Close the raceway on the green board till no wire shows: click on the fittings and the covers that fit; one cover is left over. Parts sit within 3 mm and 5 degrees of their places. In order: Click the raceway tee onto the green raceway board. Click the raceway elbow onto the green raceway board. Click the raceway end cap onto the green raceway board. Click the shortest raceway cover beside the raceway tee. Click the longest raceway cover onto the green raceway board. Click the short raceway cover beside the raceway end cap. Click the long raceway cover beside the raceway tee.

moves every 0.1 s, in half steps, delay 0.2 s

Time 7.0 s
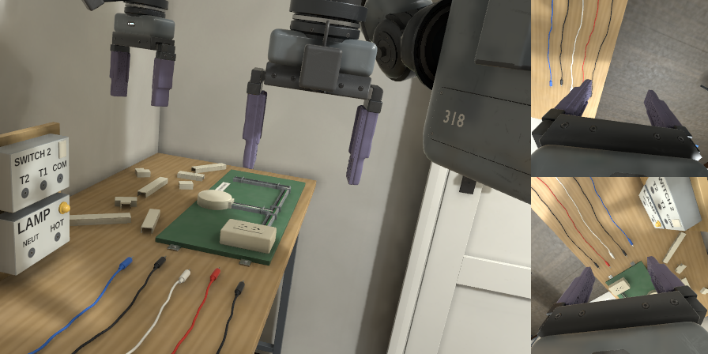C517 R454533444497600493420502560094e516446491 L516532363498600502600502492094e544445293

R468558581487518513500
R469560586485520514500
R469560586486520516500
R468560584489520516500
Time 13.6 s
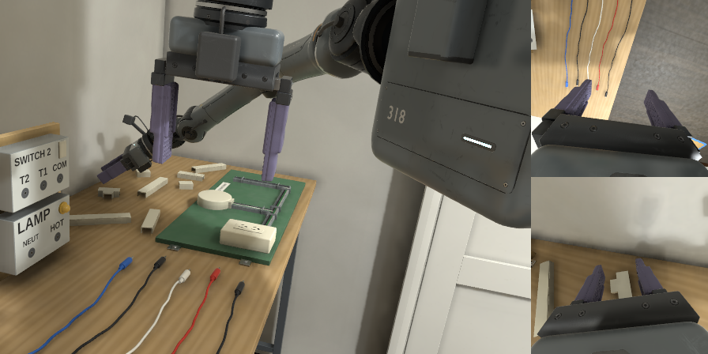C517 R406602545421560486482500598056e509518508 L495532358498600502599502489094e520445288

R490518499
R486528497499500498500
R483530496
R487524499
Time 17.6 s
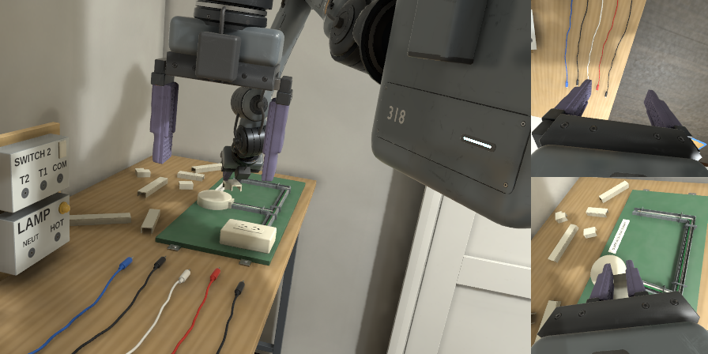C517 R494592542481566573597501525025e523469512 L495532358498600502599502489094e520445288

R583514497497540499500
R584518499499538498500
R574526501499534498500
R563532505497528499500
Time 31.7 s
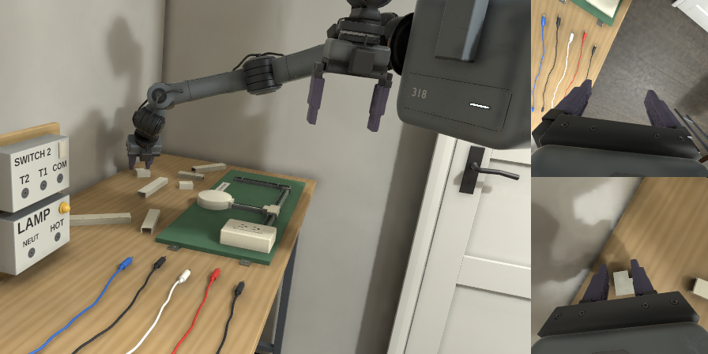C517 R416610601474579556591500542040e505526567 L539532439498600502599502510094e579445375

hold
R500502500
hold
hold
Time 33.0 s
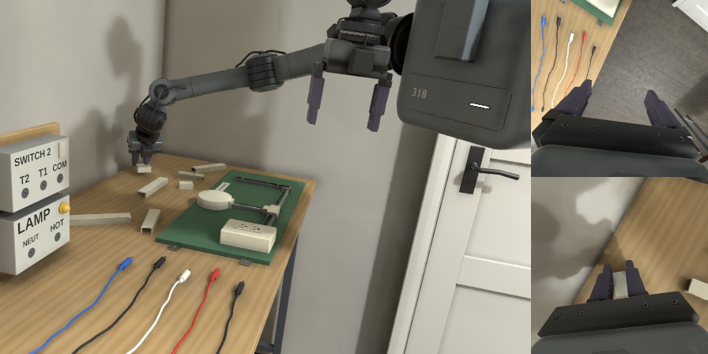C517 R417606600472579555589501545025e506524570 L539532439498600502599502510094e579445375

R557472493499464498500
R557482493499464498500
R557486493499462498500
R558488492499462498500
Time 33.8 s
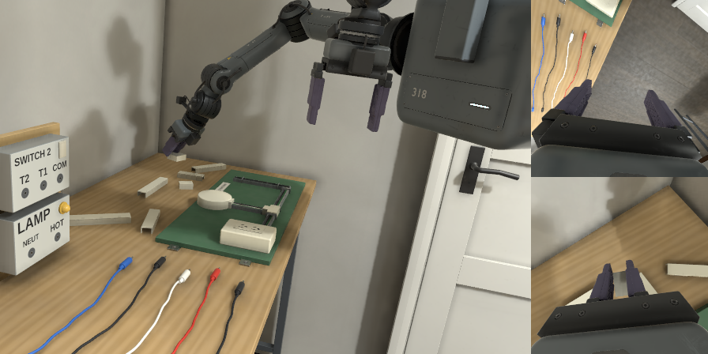C517 R441595598448579533554500584025e526487595 L539532439498600502599502510094e579445375

R558494492500464500500
R558494492500464500500
R558496492500462500500
R557496493498464501500
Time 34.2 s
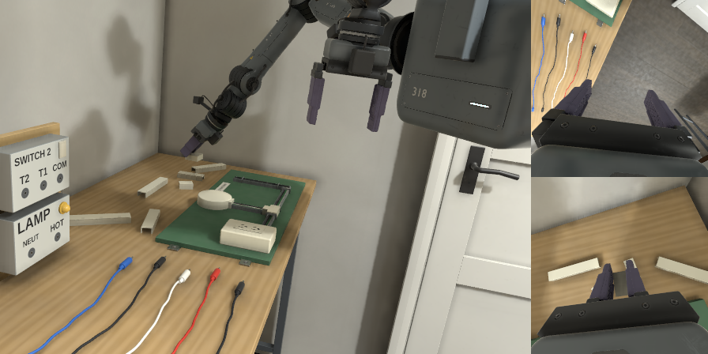C517 R455593595441579518529499596025e532473595 L539532439498600502599502510094e579445375

R558498492498464501500
R558498492500464500500
R560498490500464500500
R560498490500462500500
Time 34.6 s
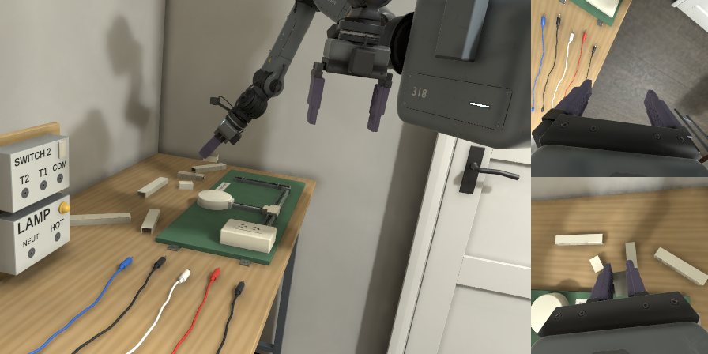C517 R468592594438579501501500600025e534466594 L539532439498600502599502510094e579445375

R560500490500462500500
R560500490497464499500
R561500492497464499500
R561502492500464500500
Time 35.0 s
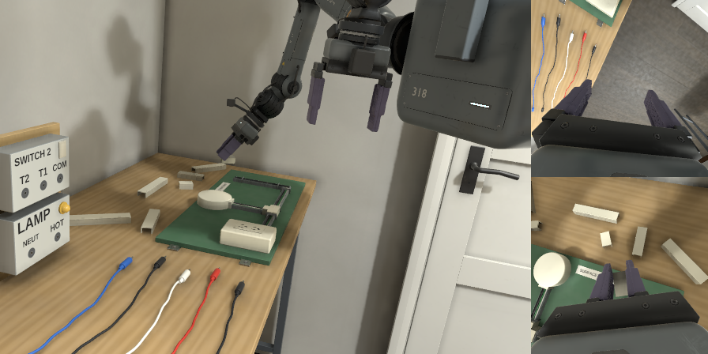C517 R481592591441579484473499596025e535464593 L539532439498600502599502510094e579445375

R560502490500464500500
R562502489500464500500
R563504491500464500500
R564504493500464500500
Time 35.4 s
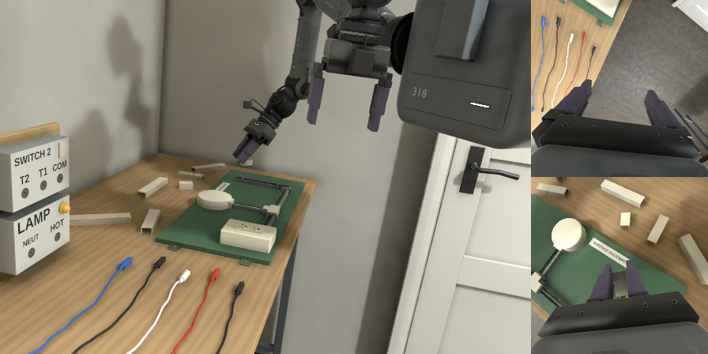C517 R495592589448579468447500585025e534464593 L539532439498600502599502510094e579445375

R563504491500464500500
R563506491500464500500
R561506492499464498500
R564506493499464498500
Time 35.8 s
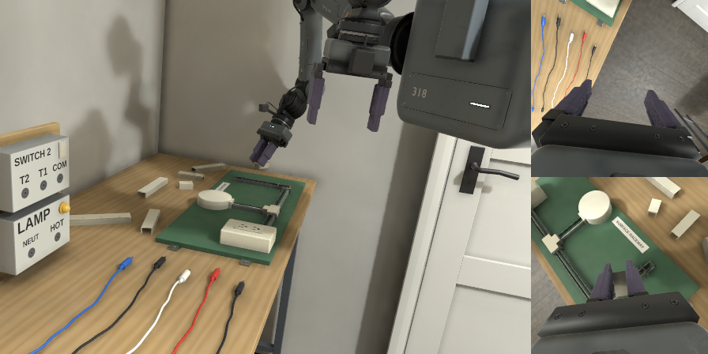C517 R508593588457579456428499570025e533467593 L539532439498600502599502510094e579445375

R562508494500464500500
R564512493500464500500
R560516490500464500500
R550522490500468500500
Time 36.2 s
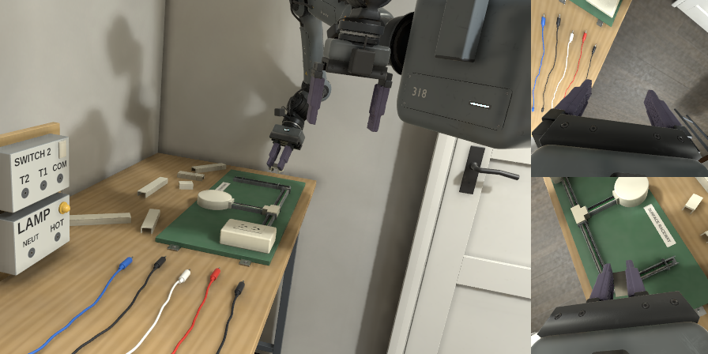C517 R523595586472579445410499544025e531470593 L539532439498600502599502510094e579445375

R537526491500474500500
R519528493499484498500
R503524493499492498500
R498514497
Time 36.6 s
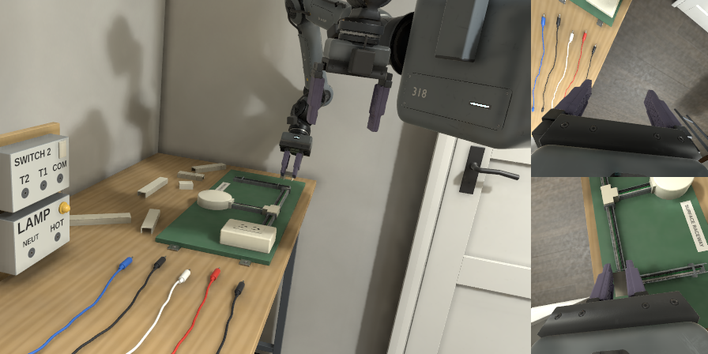C517 R533600584485579440403499523025e529476594 L539532439498600502599502510094e579445375

hold
R500500500
hold
hold
hold
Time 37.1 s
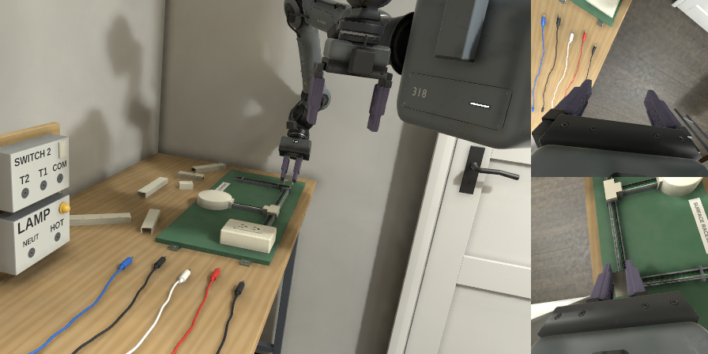C517 R533602583487579440402500521025e529478594 L539532439498600502599502510094e579445375

R498510501
R497520499501502502500
R496518498
R496510498
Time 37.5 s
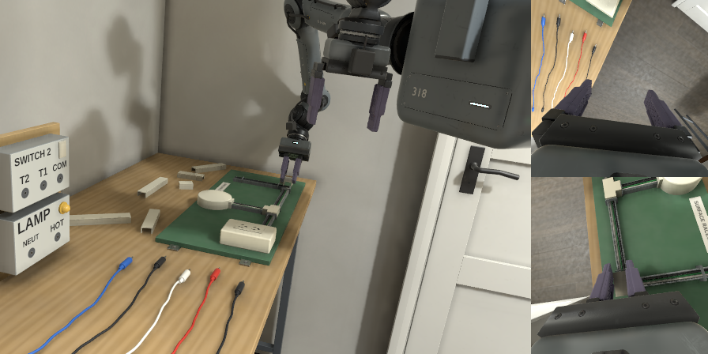C517 R533604583487579440402500521025e529479595 L539532439498600502599502510094e579445375

R497512499
R499518498
R500514500
hold
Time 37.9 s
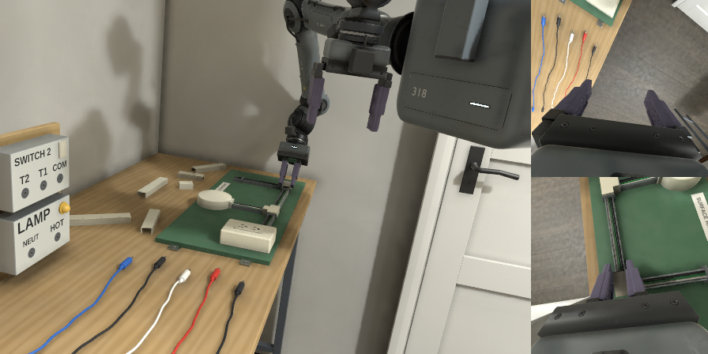C517 R532607583486579440402499522025e529482595 L539532439498600502599502510094e579445375

hold
R501502502500500500510
R499500503
hold
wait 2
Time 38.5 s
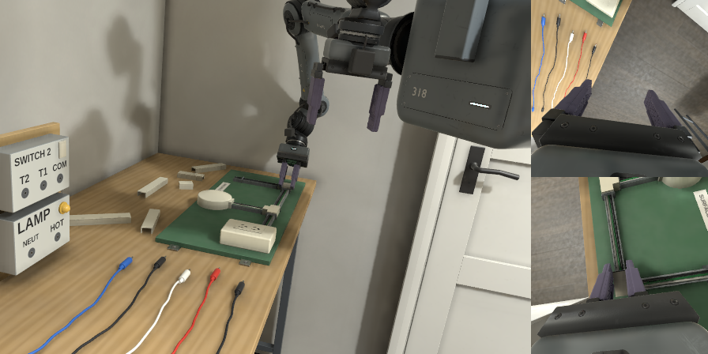C517 R532608583486579440402499522025e529483596 L539532439498600502599502510094e579445375

hold
hold
hold
R500484500
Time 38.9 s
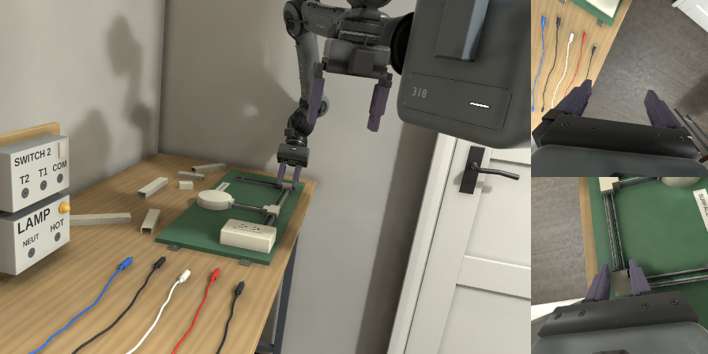C517 R532608583486579440402499522035e529483596 L539532439498600502599502510094e579445375

R502472503500500500465
R505482518
R508498531
R508502524501498497500
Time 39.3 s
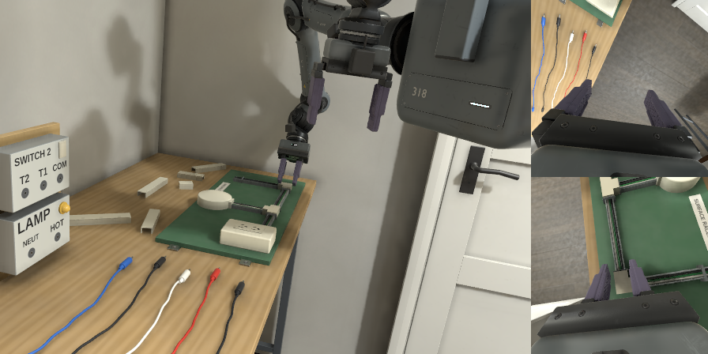C517 R532604584486579440402499522035e529480595 L539532439498600502599502510094e579445375

R503502508
R498502501500500500500
hold
hold
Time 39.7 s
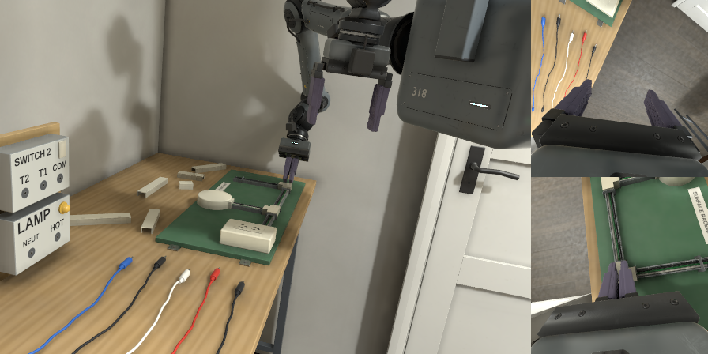C517 R533604588487579440402500521000e529482595 L539532439498600502599502510094e579445375

hold
R502512496
R504524495
R505526492
R505530490
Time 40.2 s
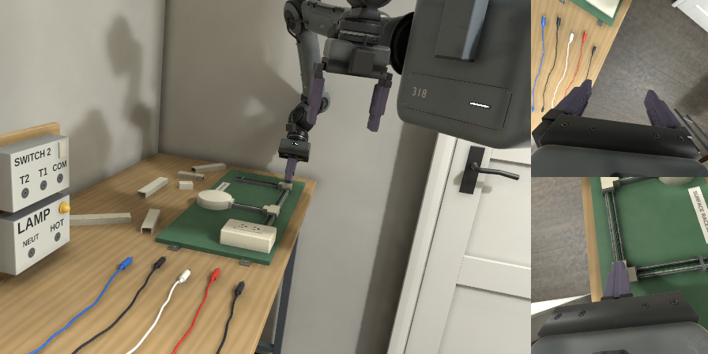C517 R533606587487579440402500521000e529483596 L539532439498600502599502510094e579445375

R505530490
R506528491
R504520495
R502508499
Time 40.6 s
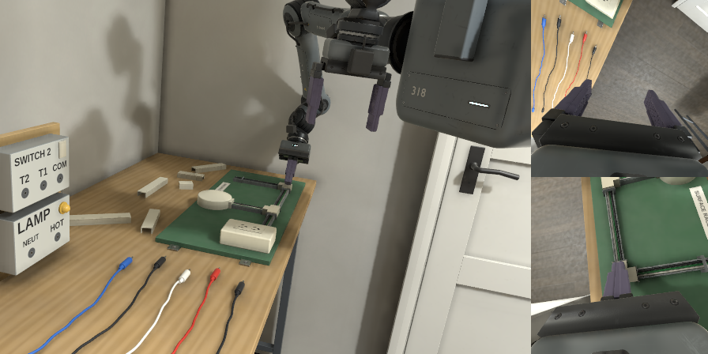C517 R533606587486578439402499521000e529484596 L539532439498600502599502510094e579444375

R500498500
R499490503
R499490503
hold
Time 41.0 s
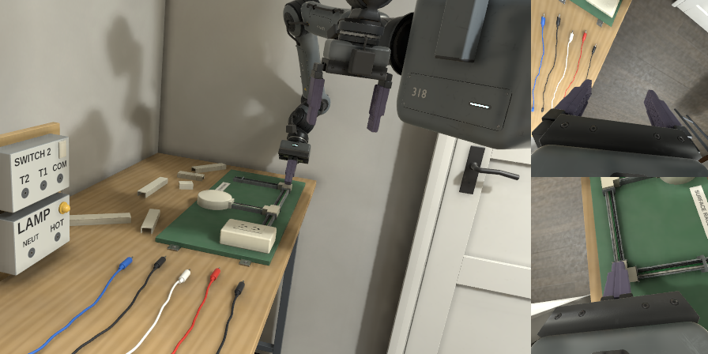C517 R533606587487579440402500521000e529484596 L539532439498600502599502510094e579445375

hold
R497480499500502500540
R487462499500504500540
R459452495498516501540e506452491
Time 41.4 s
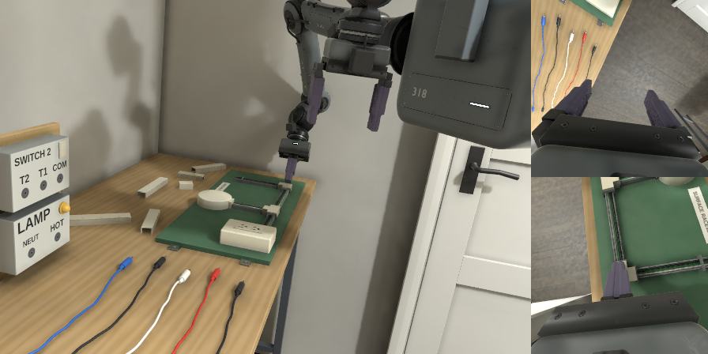C517 R533605588487579440402500521000e529482595 L539532439498600502599502510094e579445375

R431452489494528502540e516452495
R416464487492534503540e514464496
R409478487495536503537
R409488487495536503500
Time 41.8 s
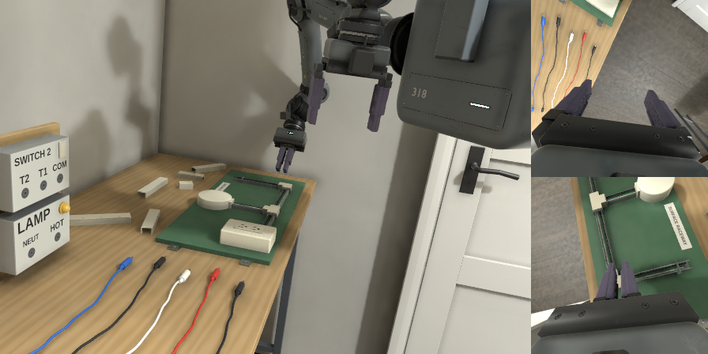C517 R525595586479578441406500533019e530473594 L539532439498600502599502510094e579445375

R409494487493538504500
R409498487493538504500
R410500488496536505500
R408502489496536505500
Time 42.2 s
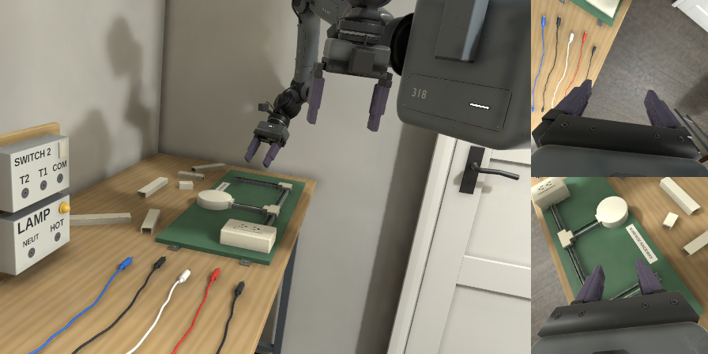C517 R505592584461574446419500558056e532469594 L539532439498600502599502510094e579445375

R409506491496538505500
R411512490497538507500
R415514489497536507500
R432512493498528504500
